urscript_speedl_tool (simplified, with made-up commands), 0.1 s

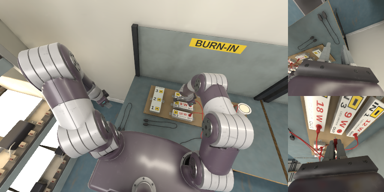R 358 752 420, 47 88 10, -24 2 97, 12. L -229 628 346, 16 98 13, -65 0 76, 36. Base. Camera 893, 0 84 54, 100 0 0

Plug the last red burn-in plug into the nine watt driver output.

right: speedl(in_tool([-0.012, 0.039, 0.094, -0.04, -0.83, -0.03]), a=5)
right: rq_move(255)
left: speedl(in_tool([0.000, 0.000, 0.000, 0.00, 0.00, 0.00]), a=5)
left: rq_move(159)
set_base([0.000, 0.000, 0.00])
